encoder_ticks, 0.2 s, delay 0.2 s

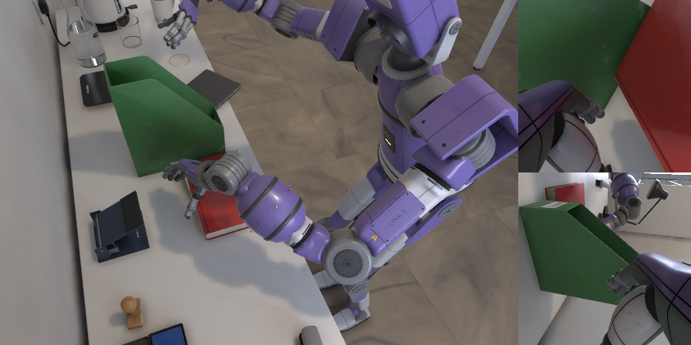R joints 40 65 23 77 114 -88 -122, 487 -488 1139, 84 10 -53, -8 100 6, 96, tips 15 -12 123, 21 106 124, 4 106 125, -12 107 122. L joints 70 15 -47 95 47 -66 -45, 570 -58 971, 54 -1 -84, -4 100 -4, 96, tips 15 12 123, 21 -104 125, 4 -106 126, -13 -107 121. Torso joints 459. Camera 609 568 1784, -23 -60 -77, -94 34 1
2501,2791,2312,2922,3343,1050,656,96,15,-12,123,21,106,124,4,106,125,-12,107,122,2845,2216,1517,3126,2578,1296,1531,96,15,12,123,21,-104,125,4,-106,126,-13,-107,121,459

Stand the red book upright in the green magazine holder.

2502,2791,2312,2922,3343,1050,656,96,15,-11,123,21,106,124,4,106,125,-13,107,122,2838,2214,1512,3120,2571,1307,1529,96,15,13,123,21,-106,125,4,-106,126,-12,-106,121,459
